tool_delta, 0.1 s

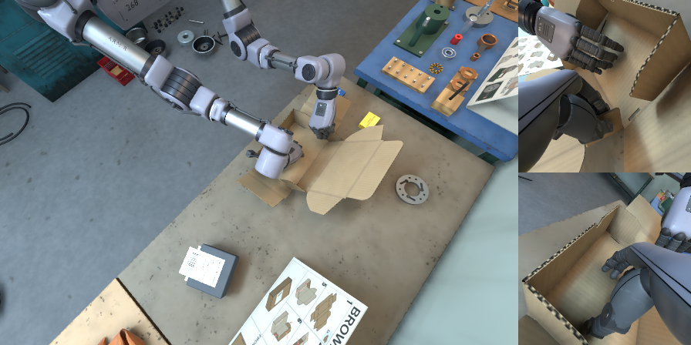R 50 786 344, 1 100 -2, 53 1 85, 80, tips 16 0 124, 25 97 125, 5 93 124, -15 95 122, -37 91 108. L 199 748 428, 46 87 -17, 58 -15 80, 0, tips 13 -40 124, 21 -52 124, 5 -51 123, -12 -42 56, -28 -40 51. Base. Camera 802, -5 93 35, 100 5 0

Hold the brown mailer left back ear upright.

R506498519505500502498t499500500i500496501m500500501r500500500l499503499 L526499510493497500501t508463480i499517492m500516491r500500500l500500500 B500500500
